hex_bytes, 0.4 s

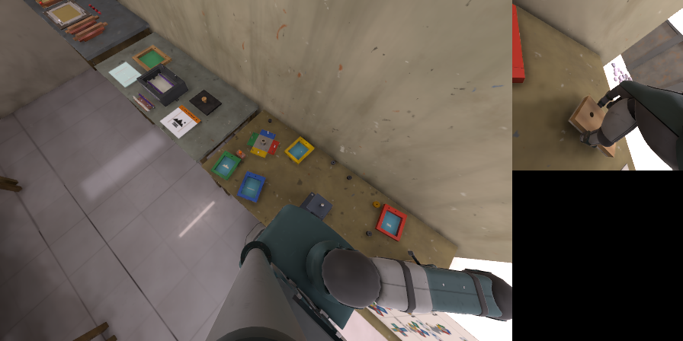R 825 1008 -154, 1 99 -13, 100 -1 4, 34, tips 15 12 125, 16 79 125, 6 44 64. Base. Camera 1851, 0 93 36, 100 0 0

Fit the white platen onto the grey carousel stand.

B8E6925C47D17FA65DCC980080080080080080080080D7F9800800800
